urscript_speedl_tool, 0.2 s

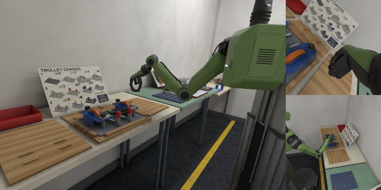R -33 238 1011, 4 100 3, -88 2 47, 19, tips 15 29 124, 24 62 125, 7 63 125, -10 43 56. Base. Camera 383, 2 26 97, 100 -6 0

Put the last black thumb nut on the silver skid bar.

speedl(in_tool([0.207, -0.094, -0.015, -0.04, 0.00, -0.76]), a=5)
rq_move(244)
set_thumb([0.000, 0.000, 0.000])
set_index([0.000, 0.000, 0.000])
set_middle([0.000, 0.000, 0.000])
set_ring([0.000, 0.000, 0.000])
set_base([0.000, 0.000, 0.00])
